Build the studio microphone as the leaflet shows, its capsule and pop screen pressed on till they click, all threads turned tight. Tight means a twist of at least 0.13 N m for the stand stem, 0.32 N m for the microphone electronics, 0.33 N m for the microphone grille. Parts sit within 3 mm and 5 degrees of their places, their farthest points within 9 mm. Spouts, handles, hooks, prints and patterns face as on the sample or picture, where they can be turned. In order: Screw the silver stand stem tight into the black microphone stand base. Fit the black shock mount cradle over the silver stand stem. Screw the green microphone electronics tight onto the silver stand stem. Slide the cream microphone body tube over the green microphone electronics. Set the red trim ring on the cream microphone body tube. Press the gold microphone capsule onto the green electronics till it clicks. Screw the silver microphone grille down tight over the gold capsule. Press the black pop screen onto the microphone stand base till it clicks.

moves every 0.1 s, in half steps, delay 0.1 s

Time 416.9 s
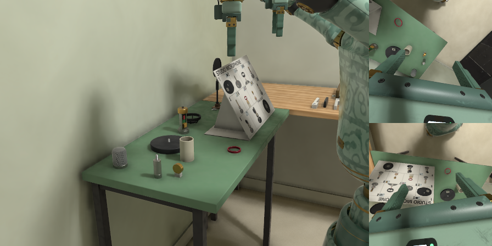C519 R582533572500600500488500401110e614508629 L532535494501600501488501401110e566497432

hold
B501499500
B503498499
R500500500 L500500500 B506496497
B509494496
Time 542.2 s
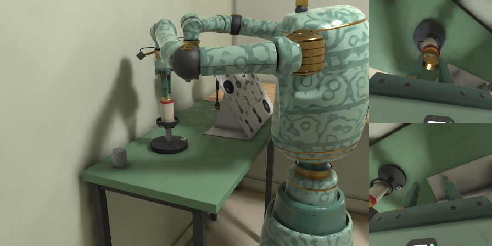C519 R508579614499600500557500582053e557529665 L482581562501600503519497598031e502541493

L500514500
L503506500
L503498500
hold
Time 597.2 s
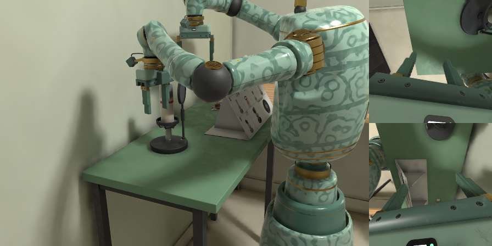C519 R511556595500600499403500523110e554508652 L478580508500600500568500573062e515545450

hold
hold
hold
hold
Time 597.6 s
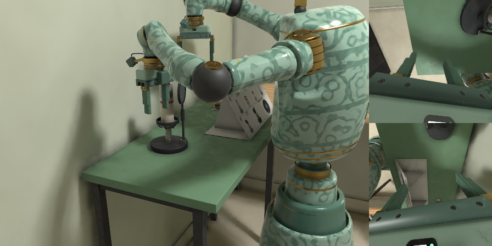C519 R511556596500600500403500524110e554508652 L478580508500600500568500573062e515545450

hold
hold
hold
hold
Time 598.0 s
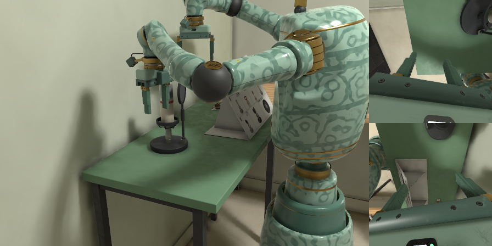C519 R511556595500600500403500524110e554508652 L478580508500600500568500573062e515545450

done
